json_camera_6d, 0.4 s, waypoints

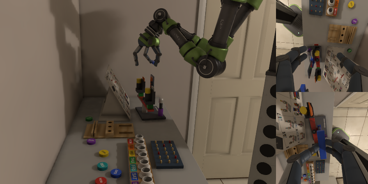R 90 -189 1484, 5 96 29, 98 -9 15, 11, tips 0 -14 144, 12 14 146, -12 14 146. L 43 -149 1259, -2 96 28, -100 0 -8, 79, tips 0 49 146, 12 -47 147, -12 -47 147. Base. Camera 578, 2 -96 -28
{"right": {"position": [0.090, -0.189, 1.484], "rotation": [-0.169, -0.280, 0.945, 0.985, -0.094, 0.148], "gripper": 0.011, "thumb": [0.000, -0.014, 0.144], "index": [0.012, 0.014, 0.146], "middle": [-0.012, 0.014, 0.146]}, "left": {"position": [0.043, -0.149, 1.259], "rotation": [0.080, 0.278, -0.957, -0.997, 0.001, -0.083], "gripper": 0.079, "thumb": [0.000, 0.049, 0.146], "index": [0.012, -0.047, 0.147], "middle": [-0.012, -0.047, 0.147]}, "base": [0.000, 0.000, 0.000]}

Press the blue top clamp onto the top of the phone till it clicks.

{"right": {"position": [0.089, -0.188, 1.484], "rotation": [-0.169, -0.281, 0.945, 0.984, -0.095, 0.147], "gripper": 0.000, "thumb": [0.000, 0.017, 0.125], "index": [0.012, -0.017, 0.129], "middle": [-0.012, -0.015, 0.129]}, "left": {"position": [0.043, -0.148, 1.259], "rotation": [0.080, 0.279, -0.957, -0.997, 0.001, -0.083], "gripper": 0.079, "thumb": [0.000, 0.049, 0.146], "index": [0.012, -0.048, 0.147], "middle": [-0.012, -0.048, 0.147]}, "base": [-0.001, 0.001, 0.000]}
